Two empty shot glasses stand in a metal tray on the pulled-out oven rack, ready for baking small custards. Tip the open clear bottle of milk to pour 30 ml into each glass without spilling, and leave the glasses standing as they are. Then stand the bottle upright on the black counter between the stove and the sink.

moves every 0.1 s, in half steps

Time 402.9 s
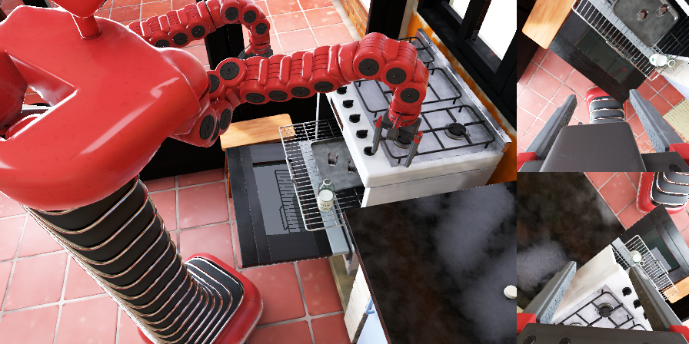C551 R568701417500600500420500560080e523639434 L484727536500600500580500441080e436653523

R497496499 L497498499
R500498500497500499500 L498498501
R504500502493498497500e503500505 L498498504502500499500e501510502
R511502507487494494500 L496498509502498496500
R518504515482492490500 L498498515
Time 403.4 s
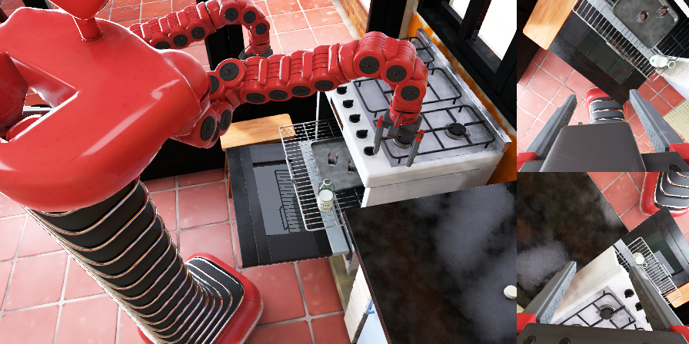C551 R570702418501600495419504558080e523639435 L484727537501600501581500441080e436655523

R527504521473488486500 L497498523503496493500
R536508525466486483500 L499498529505496492500
R541508526463484480500 L497498534507494491500
R540510527463484480500 L495498543507492491500
R537510527463484480500 L493500546508492490500
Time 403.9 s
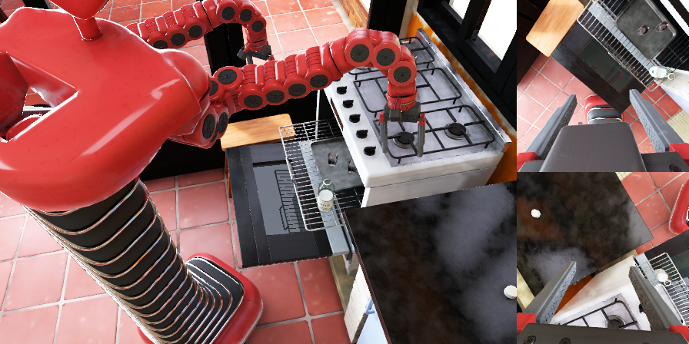C551 R579704424516594471415528544080e520649449 L484727544506600505583498445080e433655525

R536510530463482480500 L491500552509490488500
R535510531463482478500e479576550 L491500555509490488500
R531510533463480478500e476576545 L488500558511490487500e505604478
R528508535464480479500 L485500560511490487500e510596473
R522514533465478481500 L478508564511486487500e505594474
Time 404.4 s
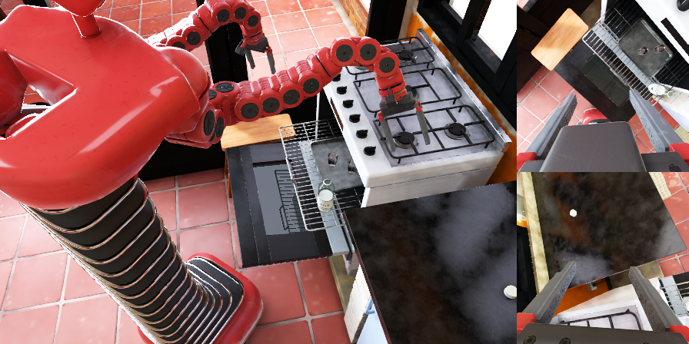C551 R586707431535579450416550521080e516664460 L484726556515598512585493448080e430664526

R521512534467478480500 L464516575511480487500e502578487
R516508539466478478500 L468510575512484488500e500554493
R510508540465476481500 L473502568513486490500e509544492
R503512540465476484500 L471500569513486490500e512542500
R495510543466474486500 L467502566511486491500e506540506
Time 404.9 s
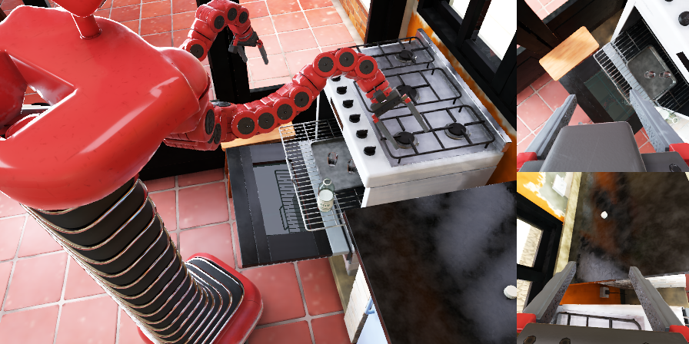C551 R590709441555558440423563490080e509683464 L477728573522595522591489459080e431678523

R486512546467472487500 L463500567512488493500e492530514
R476512549469470491500 L461500563512488493500e482522517
R465510551469470495500 L458500562512488493500e473514521
R453510554471470499500 L457498561511486491500e470512520
R441512557472470503500 L455498557510486494500
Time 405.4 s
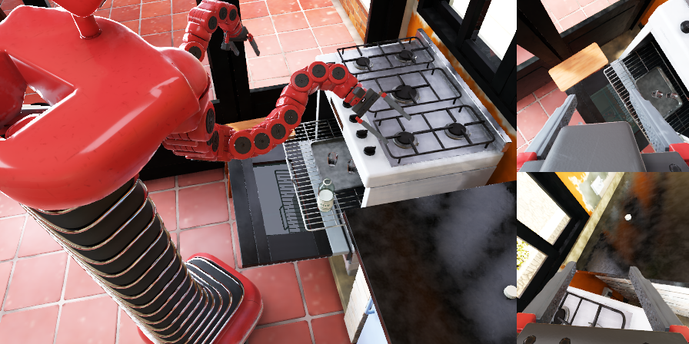C551 R582713453572540444433561457080e500700460 L469728588525591532593486467080e427683527

R441510549475474505500 L458498546509488495500
R452506536483480506500 L467498534507492496500
R462504523488486507500 L477496523505494497500
R466502521491490508500 L482496517503496498500
R468504521489490509500e477526521 L484496516503496498500
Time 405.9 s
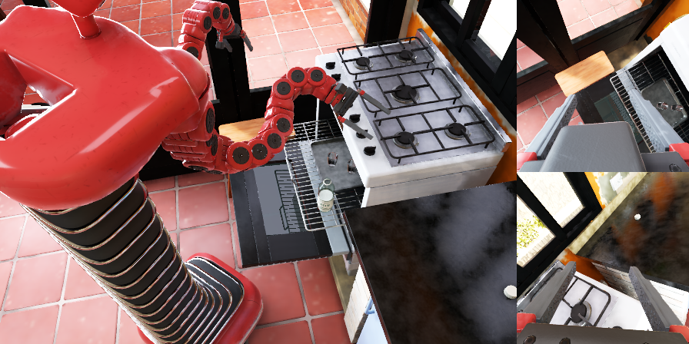C551 R572715461578537450438551440080e494706456 L463728595525589537595485472080e423685529

R458502527487488510500e462544537 L479498520503496498500
R435504539484480512500e439556550 L468498528503492498500
R413504550480476517500e414550559 L458498535505490497500
R398506556477472521500e401536560 L453498535505490497500
R393508555477474523500e396522560 L453498531505490497500
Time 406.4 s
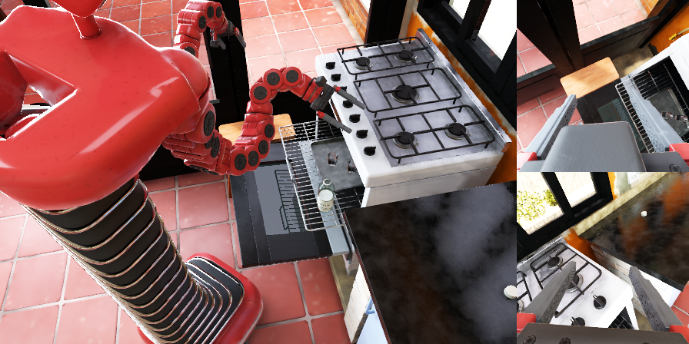C551 R558717471582540459444536425080e479717466 L456728602524588541596484477080e420686532

R393508555478474525500e396508556 L458498527503492498500
R392510553476474526500e393500555 L462498523502492499500
R393508555477472528500e388490551 L467498520502494499500
R394508552479472527500e388482546 L469498514502494499500
R404506546481476523500e395474539 L474498511500494500500
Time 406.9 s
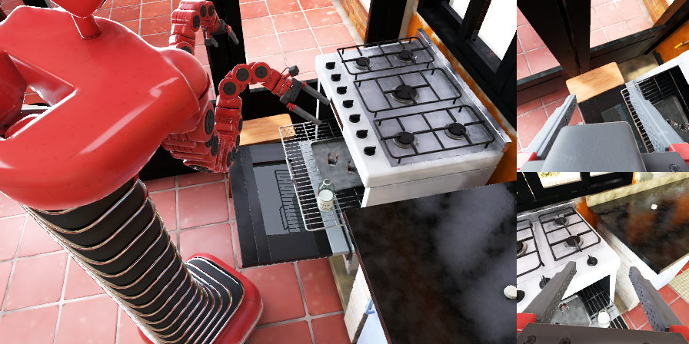C551 R534719483581550469458512410080e454717476 L448728607523587544597483482080e416688534

R418506538484480519500e414474531 L479498508
R442502528488486514500e438476521 L487498505
R464500517493490509500e462484514 L491498501501498502500
hold
hold
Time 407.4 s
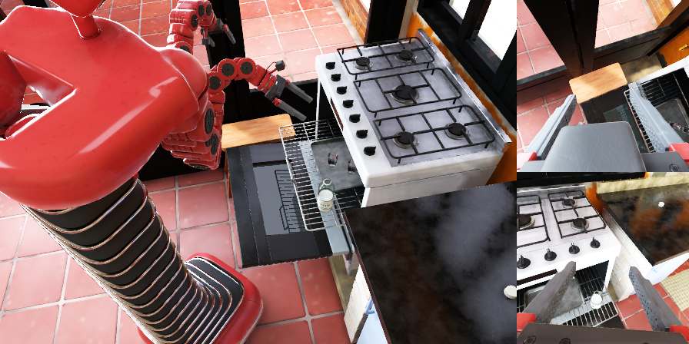C551 R521720490579556474468500405080e440713480 L444728609521587544598484485080e414688535

hold
L501498497
R499500498
hold
hold
L499494494
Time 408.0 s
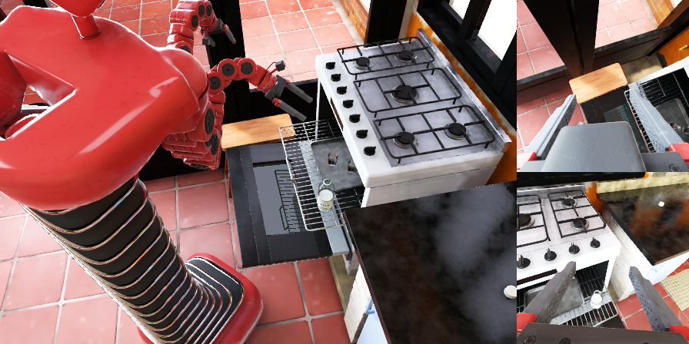C551 R521721490579556474468500405080e440713480 L444728609521587545598484485080e414688535

hold
hold
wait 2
R501500497 L499500498
R501506497e502506503 L501506497e497508502
R500514496e502514503 L501512497e497516502
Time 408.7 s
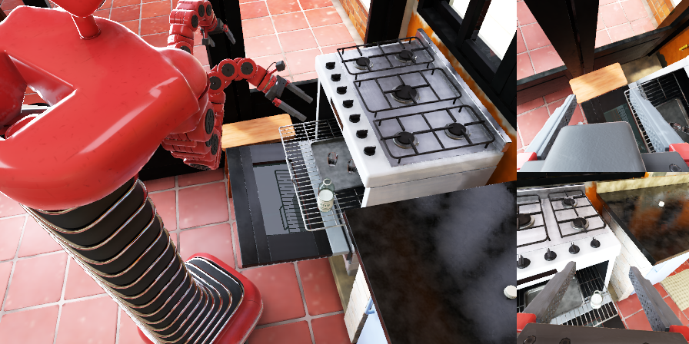C551 R521721490579556474468500405080e440713480 L444729609521587545598484485080e415688535

R498522497e502524503 L500522496e498526504
R500528496e504530502 L499528498e498534504
R501538497e504538502 L499538498e498542504
R501546497e504546502 L501544497e498548504
R499552498e504552500 L500550496e498554501
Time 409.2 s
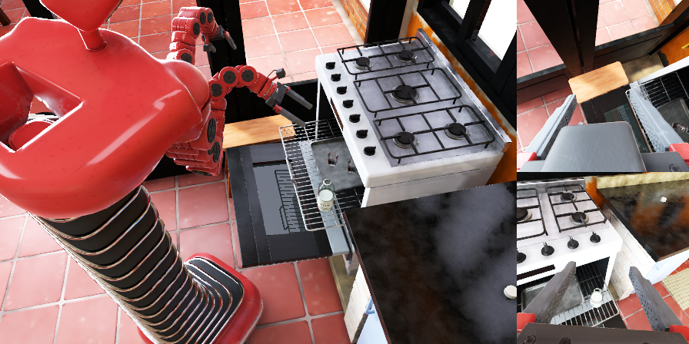C551 R521729490579556474468500405080e440721480 L444736609521587545598484485080e415696535

R499558498e503556498 L500556496e497558499
R499562498e502558496 L501560497e497560499
R501556497e502554499 L499554498e497556502
R500552496e503552501 L499550498e497554502
R501548497e504550502 L501546497e498552504
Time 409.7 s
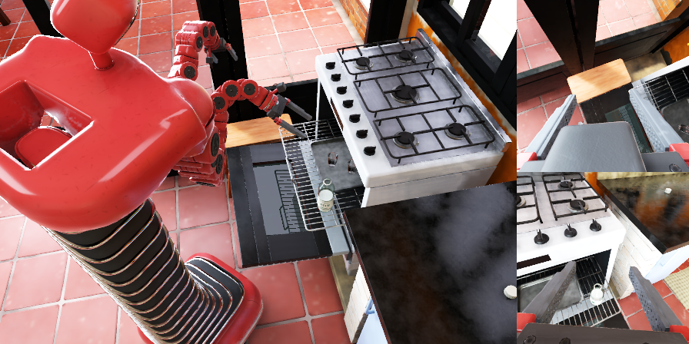C551 R521741490579556473468500405080e440734480 L444749609521587545598484485080e415709535

R498552497e504552502 L501552497e498554501
R499548498e504550502 L501548497e497552502
R499552498e503552501 L499552498e497554502
R501548497e504550502 L499546498e497552502
R501550497e504550502 L500550496e498554501
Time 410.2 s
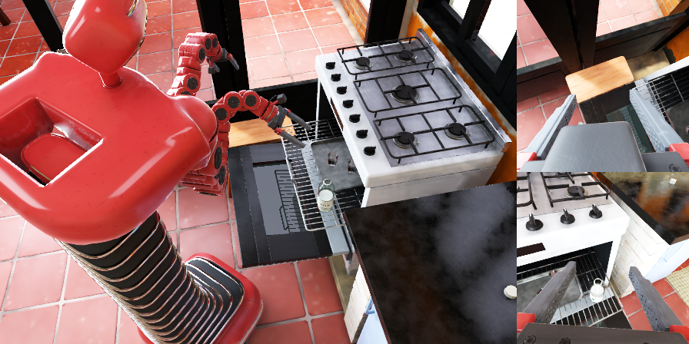C551 R521754490579556473468500405080e440746480 L444762609521587545598484485080e414721535

R501550497e504550502 L501550497e498552501
R499550498e503550501 L501548497e497552502
R499548498e504550502 L499546498e498550504
R499548498e504550502 L499546498e498552501
R501548497e504550502 L501548497e498552501
